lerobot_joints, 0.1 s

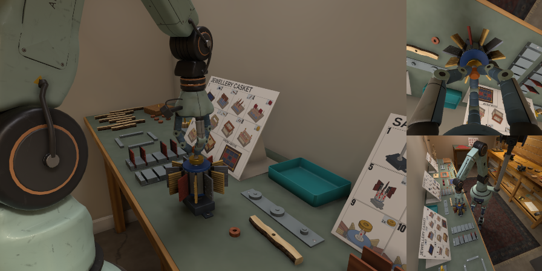R joints 26 11 122 6 40 -55, 341 -170 173, 0 1 -100, 91 42 1, 13, tips 0 -14 146, 12 7 146, -14 7 146. Torso joints 274. Base. Camera -334 -258 455, 93 9 -34, 9 -100 -3
{"j1.pos": 26.3, "j2.pos": 10.9, "j3.pos": 121.8, "j4.pos": 6.1, "j5.pos": 40.3, "j6.pos": -55.3, "grip.pos": 9, "thumb_x.pos": 0.0, "thumb_y.pos": -13.6, "thumb_z.pos": 145.5, "index_x.pos": 12.3, "index_y.pos": 7.2, "index_z.pos": 145.6, "middle_x.pos": -14.0, "middle_y.pos": 7.5, "middle_z.pos": 146.5, "t1.pos": 274.0, "forward.pos": 0.0, "left.pos": 0.0, "turn_left.pos": 0.0}

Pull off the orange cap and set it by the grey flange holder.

{"j1.pos": 26.3, "j2.pos": 10.5, "j3.pos": 121.7, "j4.pos": 6.0, "j5.pos": 40.8, "j6.pos": -55.3, "grip.pos": 0, "thumb_x.pos": 0.0, "thumb_y.pos": 3.4, "thumb_z.pos": 136.0, "index_x.pos": -11.0, "index_y.pos": -4.0, "index_z.pos": 130.1, "middle_x.pos": 11.2, "middle_y.pos": -7.0, "middle_z.pos": 129.0, "t1.pos": 274.1, "forward.pos": -0.2, "left.pos": -0.1, "turn_left.pos": 0.0}
